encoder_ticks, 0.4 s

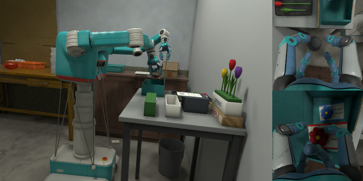R joints 102 19 -80 78 -100 100 127, 509 -28 905, 27 -31 -91, -60 69 -41, 9, tips 0 -40 123, 27 0 125, 0 -17 79, -25 0 125. L joints 81 45 -35 70 -85 98 -96, 580 181 1021, 7 -50 -87, -76 -59 28, 45, tips 0 29 123, 29 0 123, 0 -29 123, -29 0 123. Torso joints 342. Base. Camera 444 -1220 1043, -5 98 -21, 100 7 6
3205,2267,1143,2935,905,3185,3492,9,0,-40,123,27,0,125,0,-17,79,-25,0,125,2964,2559,1654,2845,1078,3161,957,45,0,29,123,29,0,123,0,-29,123,-29,0,123,342,0,0,2048

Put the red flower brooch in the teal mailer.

3136,2266,1111,2960,868,3126,3516,9,0,-40,124,19,0,123,0,-17,79,-17,0,123,2964,2559,1654,2846,1078,3161,957,46,0,29,124,30,0,123,0,-30,123,-30,0,123,342,0,0,2048
